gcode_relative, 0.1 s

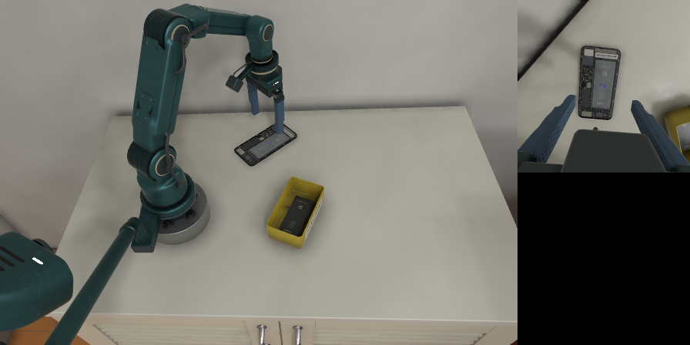R 202 214 95, 0 0 -100, 67 -75 0, 80. Camera 267 -475 732, -9 63 -77, 100 5 -8

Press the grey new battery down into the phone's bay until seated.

G4 P0
